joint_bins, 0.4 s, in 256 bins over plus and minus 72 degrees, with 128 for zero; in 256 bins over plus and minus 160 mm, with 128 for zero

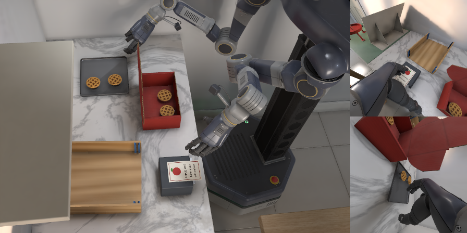R joints 32 16 -1 99 36 -78 -93, 521 -352 99, 50 -34 -80, 58 81 2, 68, tips 15 5 124, 24 88 125, 7 88 125, -10 40 66, -21 40 60. L joints -57 56 75 130 -38 -101 6, 430 192 216, 20 -50 -84, -70 -68 23, 96, tips 15 12 123, 21 -106 124, 4 -106 125, -13 -107 122, -28 -104 102. Torso joints 558. Base. Camera 758 767 1321, -21 -50 -84, -95 30 6

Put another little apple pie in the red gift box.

124 149 121 95 127 136 107 182 128 128 128 128 128 128 128 128 128 128 128 128 128 128 128 128 128 128 128 128 128 128 255 128 128 128 128 128 128 128 128 128 128 128 128 128 128 128 128 128 128 128
